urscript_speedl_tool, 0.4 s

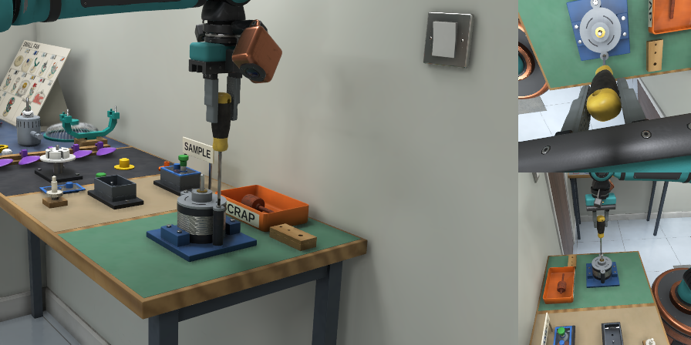R -56 191 1125, 0 100 1, 74 -1 68, 33. Camera 442, 1 25 97, 100 -4 0

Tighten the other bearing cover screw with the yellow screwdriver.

speedl(in_tool([0.000, -0.006, 0.000, 0.00, -0.02, 1.54]), a=5)
rq_move(201)
